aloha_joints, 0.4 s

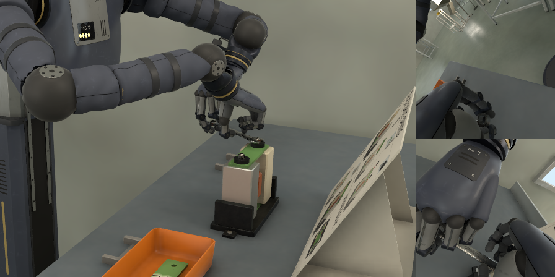R joints 67 31 -76 101 79 -54 -1, 493 26 136, -8 13 -99, 38 92 9, 10, tips 18 29 107, 18 65 108, 6 44 74, -10 41 66, -21 39 60. L joints 64 43 -71 114 95 -67 -51, 413 60 136, 12 -5 -99, 38 93 0, 8, tips 15 -35 125, 24 -58 126, 7 -58 125, -10 -40 66, -22 -39 60. Torso joints 722. Base. Camera 1103 -1195 585, -46 83 -32, 87 50 3
[1.109, 0.749, -1.236, 1.984, 1.667, -1.176, -0.899, 0.08, 0.015, -0.035, 0.125, 0.024, -0.058, 0.126, 0.007, -0.058, 0.125, -0.010, -0.040, 0.066, -0.022, -0.039, 0.060, 1.175, 0.535, -1.320, 1.759, 1.378, -0.937, -0.016, 0.10, 0.018, 0.029, 0.107, 0.018, 0.065, 0.108, 0.006, 0.044, 0.074, -0.010, 0.041, 0.066, -0.021, 0.039, 0.060, 0.722, 0.000, 0.000, 0.000]

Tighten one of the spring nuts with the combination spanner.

[1.109, 0.738, -1.240, 1.985, 1.657, -1.172, -0.885, 0.07, 0.015, -0.035, 0.125, 0.023, -0.058, 0.125, 0.007, -0.058, 0.125, -0.010, -0.040, 0.066, -0.021, -0.039, 0.060, 1.173, 0.543, -1.316, 1.762, 1.385, -0.935, -0.028, 0.10, 0.018, 0.029, 0.107, 0.018, 0.065, 0.108, 0.006, 0.044, 0.075, -0.010, 0.041, 0.066, -0.022, 0.040, 0.059, 0.722, 0.000, 0.000, 0.000]
